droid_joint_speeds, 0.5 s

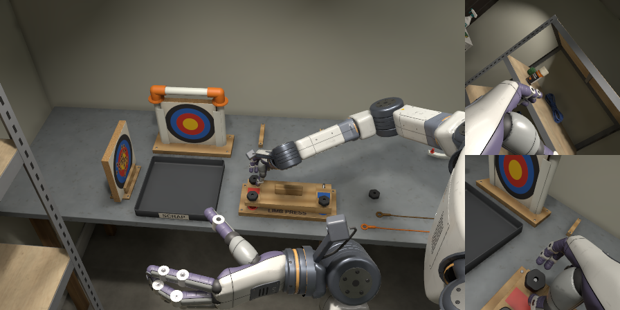R joints 53 44 -72 85 23 -74 115, 651 -316 911, 27 15 -95, 50 -87 0, 46, tips 12 16 124, 24 77 126, 6 78 126, -10 42 58, -22 41 52. L joints 64 58 -3 128 27 -94 126, 498 405 1553, 96 -26 9, -26 -97 0, 96, tips 15 12 123, 21 -106 124, 4 -106 125, -13 -107 122, -28 -104 102. Torso joints 809. Base. Camera 279 735 2091, 28 -66 -70, -93 -36 -4

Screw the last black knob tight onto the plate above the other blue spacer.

[-0.27, 0.67, 0.02, 0.83, -0.16, 0.22, 0.39, 0.42, 0.001, 0.007, 0.000, -0.002, -0.005, 0.002, 0.000, -0.005, 0.000, 0.000, -0.002, 0.007, 0.001, -0.002, 0.009, 0.00, 0.00, 0.00, -0.01, 0.00, 0.01, 0.00, 0.00, 0.000, 0.000, 0.000, 0.000, 0.000, 0.000, 0.000, 0.000, 0.000, 0.000, 0.000, 0.000, 0.000, 0.000, 0.000, -0.002, 0.000, 0.000, 0.000]
